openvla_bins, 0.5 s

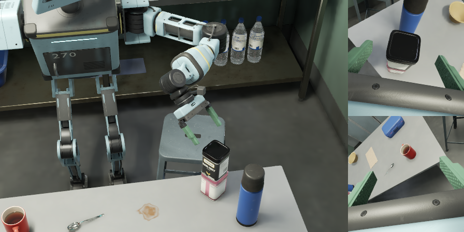R -708 -121 1810, 22 96 -18, -92 26 28, 110. L 112 54 1832, 56 82 9, -67 51 -53, 110. Camera 1599, 0 -72 -69

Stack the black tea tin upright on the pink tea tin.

128 128 128 128 128 128 255 119 111 123 129 128 128 254
